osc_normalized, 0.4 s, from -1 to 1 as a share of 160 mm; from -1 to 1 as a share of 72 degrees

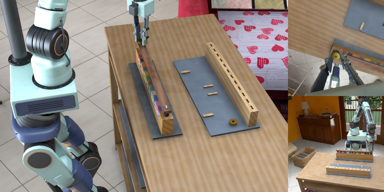R 398 242 147, 0 0 -100, 56 -83 0, 27. Base. Camera 57 -1341 1169, 17 76 -63, 97 -22 -1

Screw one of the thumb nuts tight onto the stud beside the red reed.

[0.000, 0.000, 0.000, 0.000, 0.000, 0.000, 0.39, 0.000, 0.000, 0.000]
